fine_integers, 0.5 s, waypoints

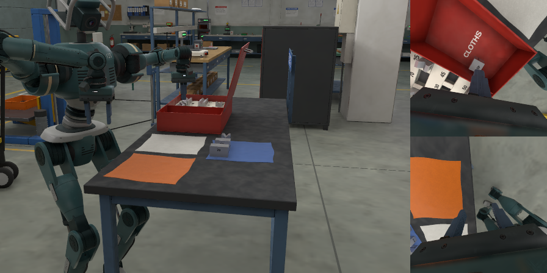R 344 -162 161, 0 0 -100, -76 -65 0, 59. L 213 415 147, 1 1 -100, -64 -77 -1, 0. Base. Camera 1499 -964 503, -62 74 -28, 77 64 1
34402,-16210,16142,28490,-13204,-46,5895,21254,41459,14744,-29475,10623,-59,0,0,0,0

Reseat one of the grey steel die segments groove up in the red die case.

34439,-16224,16112,28489,-13207,-51,5895,20560,42102,13960,-28850,12225,-56,2920,9,6,-1
